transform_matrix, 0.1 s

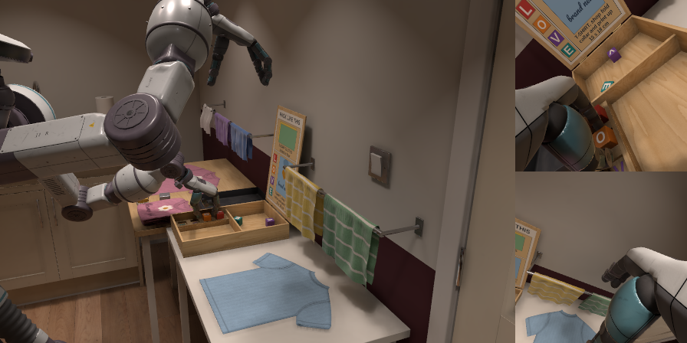R 726 4 1417, 1 0 -100, 100 0 1, 119, tips 21 -14 152, 30 130 154, 6 130 155. L 619 408 856, -3 15 -99, -98 -22 -1, 17, tips 21 -31 153, 23 -84 155, 9 -54 92. Base. Camera 626 -1180 1543, 12 94 -31, 99 -13 -1
right matrix: 0.001 1.000 0.005 0.726 1.000 -0.001 0.000 0.004 0.000 0.005 -1.000 1.417; gripper: 0.119; thumb: 0.021 -0.014 0.152; index: 0.030 0.130 0.154; middle: 0.006 0.130 0.155
left matrix: 0.219 -0.975 -0.026 0.619 -0.964 -0.220 0.147 0.408 -0.149 -0.007 -0.989 0.856; gripper: 0.017; thumb: 0.021 -0.031 0.153; index: 0.023 -0.084 0.155; middle: 0.009 -0.054 0.092
base: 0.000 0.000 0.000

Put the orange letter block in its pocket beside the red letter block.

right matrix: 0.001 1.000 0.005 0.726 1.000 -0.001 0.000 0.005 0.000 0.005 -1.000 1.416
left matrix: 0.219 -0.975 -0.027 0.619 -0.964 -0.220 0.147 0.408 -0.149 -0.006 -0.989 0.865; gripper: 0.018; index: 0.023 -0.085 0.155
